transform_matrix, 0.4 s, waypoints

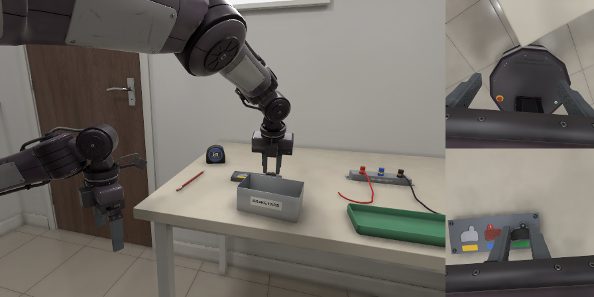R 738 -18 803, 30 20 -93, 55 -84 0, 26. L 294 88 723, 0 0 -100, 0 -100 0, 110. Camera 163 -444 1044, 64 72 -25, 75 -66 1
right matrix: 0.780 0.547 0.303 0.738 0.510 -0.837 0.199 -0.018 0.363 -0.001 -0.932 0.803; gripper: 0.026
left matrix: 1.000 0.000 -0.002 0.294 0.000 -1.000 0.000 0.088 -0.002 0.000 -1.000 0.723; gripper: 0.110

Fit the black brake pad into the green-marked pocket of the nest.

right matrix: 0.780 0.547 0.303 0.737 0.509 -0.837 0.199 -0.019 0.363 -0.001 -0.932 0.802; gripper: 0.015
left matrix: 1.000 0.000 -0.001 0.294 0.000 -1.000 0.001 0.088 -0.001 -0.001 -1.000 0.723
